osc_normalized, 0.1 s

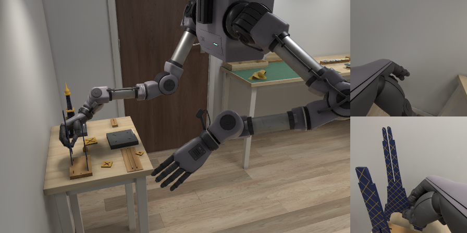R 646 -69 106, 11 66 -74, 99 0 15, 0, tips 15 41 123, 21 53 125, 5 52 125, -12 43 56, -28 40 51. L 348 331 192, 37 -53 -77, -82 -58 1, 96, tips 15 12 123, 26 -105 124, 5 -106 125, -16 -106 122, -40 -102 103. Base. Camera 557 1052 700, -28 -87 -41, -95 31 -1

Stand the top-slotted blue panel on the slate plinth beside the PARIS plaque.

[0.000, 0.000, 0.000, 0.000, 0.000, 0.000, 1.00, 0.000, 0.000, 0.000, 0.000, 0.000, 0.000, 0.000, 0.000, 0.000, 0.000, 0.000, 0.000, 0.000, 0.000, 0.000, 0.000, 0.000, 0.000, 0.000, 0.000, 0.000, -1.00, 0.000, 0.000, 0.000, 0.000, 0.000, 0.000, 0.000, 0.000, 0.000, 0.000, 0.000, 0.000, 0.000, 0.000, 0.000, -0.006, -0.045, 0.012]
